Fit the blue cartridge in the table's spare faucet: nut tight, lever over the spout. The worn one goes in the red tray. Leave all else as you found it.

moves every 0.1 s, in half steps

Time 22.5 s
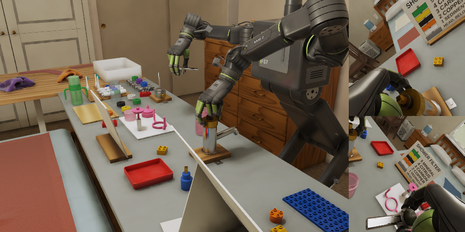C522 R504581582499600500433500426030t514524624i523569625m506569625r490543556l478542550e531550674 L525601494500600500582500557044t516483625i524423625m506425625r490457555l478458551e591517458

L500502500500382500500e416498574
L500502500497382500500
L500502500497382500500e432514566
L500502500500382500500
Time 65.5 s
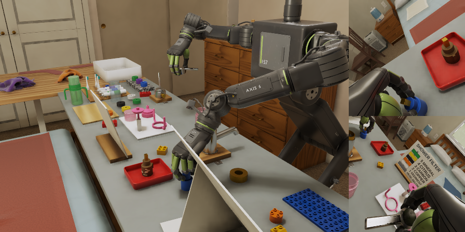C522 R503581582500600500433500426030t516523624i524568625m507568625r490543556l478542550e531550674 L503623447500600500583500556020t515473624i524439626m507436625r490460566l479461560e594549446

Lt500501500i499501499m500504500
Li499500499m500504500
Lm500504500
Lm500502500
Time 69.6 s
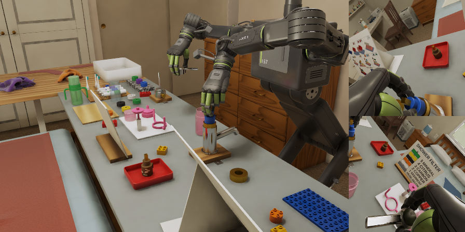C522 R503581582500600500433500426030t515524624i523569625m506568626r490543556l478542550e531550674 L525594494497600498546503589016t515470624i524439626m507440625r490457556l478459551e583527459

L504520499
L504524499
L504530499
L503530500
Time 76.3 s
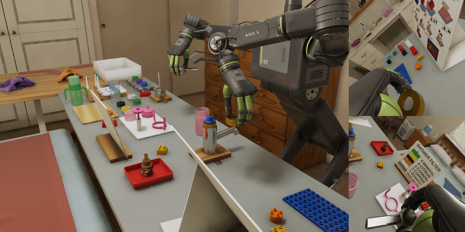C522 R504581582500600500433500426030t515524624i523569625m506568626r490543556l478542550e531550674 L539585465500600500458500591046t515484624i524423625m507423625r490459557l478459552e595520454

L458474589500478500500e428454580
L453492598500478500500r500499499l500499499e423470586
L454498597500478500500e427480588
L460516585500482500500e437502575
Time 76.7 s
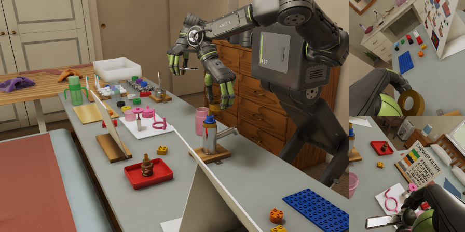C522 R503581582500600500433500426030t515524624i523569625m506568626r490543556l478542550e531550674 L529583487500600499443501582046t515484624i524423625m507423625r490458556l478458551e579513472

L468534569503486500500e447522555
L483544539503490500500
L496548511501496502500
L502544499
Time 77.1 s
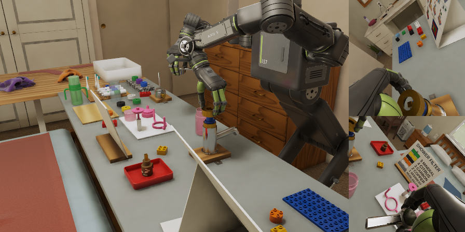C522 R503581582500600500433500426030t515524624i523569625m506568626r490543556l478542550e531550674 L525593494500600500438500579046t515484624i524423625m507423625r490457556l478458551e570518480

L504530499
L503516500
hold
hold
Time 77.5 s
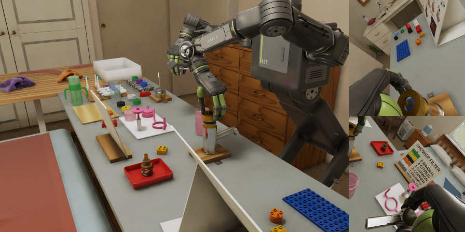C522 R503581582500600500433500426030t515524624i523569625m506568626r490543556l478542550e531550674 L525596494500600500438500579046t515484624i524423625m507423625r490457556l478458551e569520480

hold
Rt502527492i499486496m500486494
L499502498
L499504498
L502508499
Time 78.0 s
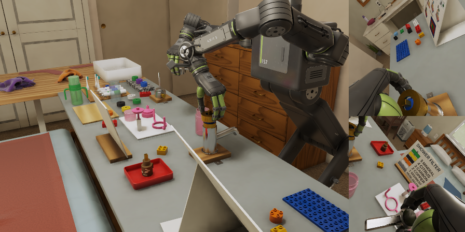C522 R503581582500600500433500426030t515523624i524568625m507568625r490543556l478542550e531550674 L525596494500600500438500579046t515484624i524423625m507423625r490457556l478458551e569521480

L503514500
L503518500
L502518499
L503518498
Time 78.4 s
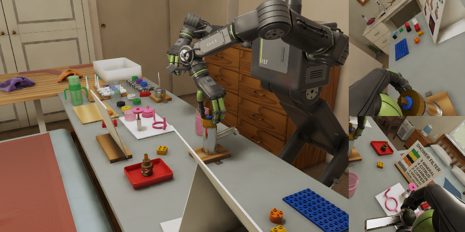C522 R503581582500600500433500426030t515523624i524568625m507568625r490543556l478542550e531550674 L525600494500600500438500579046t515484624i524423625m507423625r490457556l478458551e568522480

hold
L502506499
hold
Lt504468492i498518496m499516496
L502506499500506500500
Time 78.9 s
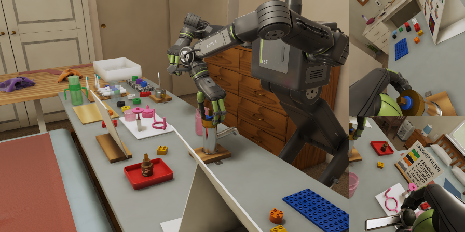C522 R503581582500600500433500426030t515523624i524568625m507568625r490543556l478542550e531550674 L525600494500600500439500579046t515484624i524424625m506423625r490457556l478458551e568523480

Rt503528491 L502506499500534500500
L502506499500568500500
L502506499502596499500e530486464
L502506499502612499500
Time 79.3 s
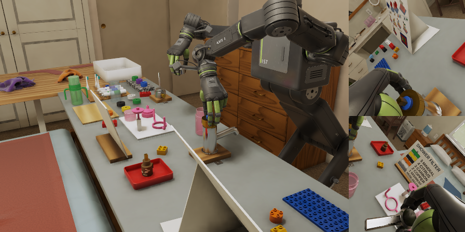C522 R503581582500600500433500426030t515523624i524568625m507568625r490543556l478542550e531550674 L525600494500600500490500599045t515484624i524424625m505423625r490457556l478458551e571520476

L502506499501618502500
L502506499500620500500
L503506498500620500500e575494430
L503506498500618500500
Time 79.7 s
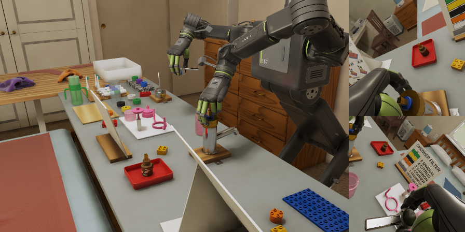C522 R504581582500600500433499426030t515523624i524568625m507568625r490543556l478542550e531550674 L525600494500600500571500571045t516484624i524424625m505424625r490457556l478458551e585518462

L502506499500616500500e586512432
L503506498500610500500
L503506498500594500500e563510463
L504506499502574499500
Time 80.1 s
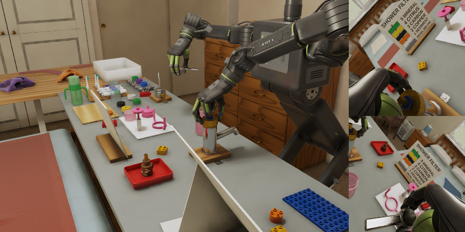C522 R504581582500600500433500426030t515523624i524568625m507568625r490543556l478542550e531550674 L525600494500600500600500503045t517484624i524424625m505424625r490457556l478458551e601520450

L504506499502562499500
Rt504528491m499487495 L504508499500560500500t500467491m501514496
L504506499501558502500e513522484
L504506499501556502500e515554473
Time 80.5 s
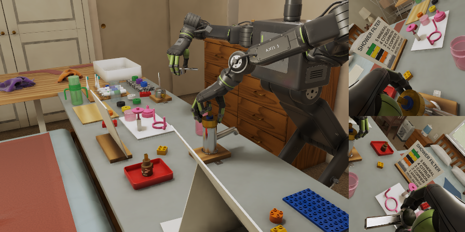C522 R503581582500600500433499426030t516523624i524568625m506568625r490543556l478542550e531550674 L525600494500600500592500461045t516484624i524424625m506424625r490457556l478458551e605522448

L504506499502556499500e509576470
L504506499502556499500e503582475
L503506498502560499500
L503506498500570500500
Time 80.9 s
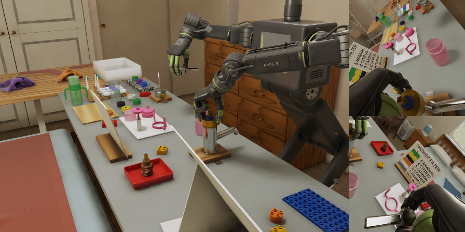C522 R503581582500600500433500426030t516523624i524568625m506568625r490543556l478542550e531550674 L525600494500600500567500425045t516484624i524424625m506424625r490457556l478458551e605537443

L504506499500580500500
L503506498500592500500
L503506498502606499500
L503504498502616499500e407518550
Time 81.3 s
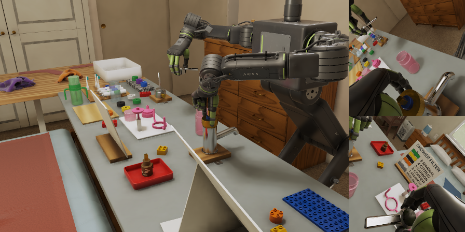C522 R503581582499600500433500426030t516523624i524568625m506568625r490543556l478542550e531550674 L525600494500600500501500400045t516484624i524424625m506423625r490457556l478458551e594547447

L502504499500620500500
L502504499500620500500
L502504499500620500500e416500574
L502504499500612500500
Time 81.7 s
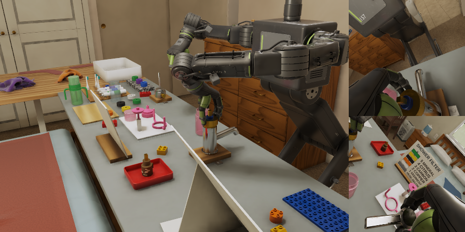C522 R503581582500600500433500426030t516523624i524568625m506568625r490543556l478542550e531550674 L525600494499600500423499436045t516484624i525424625m506423625r490457556l478458551e575548460

L502504499500598500500e447476559
L502504499499570498500t500468492i497518496m501515496e466468544
L502504499499532498500
hold
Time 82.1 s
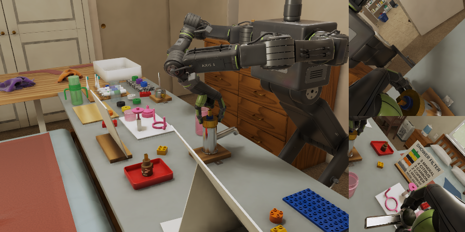C522 R503581582500600500433500426030t516523624i524568625m506568625r490543556l478542550e531550674 L525601494500600500404500472045t515484624i524424625m507423625r490457556l478458551e569544469

hold
hold
Lt501483497i498509498m500508498
L501504502500496500500t501500500i500501500m500501500
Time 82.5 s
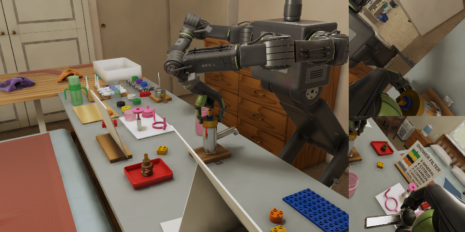C522 R503581582500600500433500426030t516523624i524568625m506568625r490543556l478542550e531550674 L525601494500600500404500472046t514484624i524423625m507422625r490457556l478458551e569544469

Rt502527491 L501504502500492500500t500502500i500498500m500498500
L502504499501484502500t500504500i500496500m500496500
L502504499501458502500t500506500i499494500m500494500r500501502l500501501e515498480
L503502500500430500500t500504500i499495500m499495500r500503503l501502504
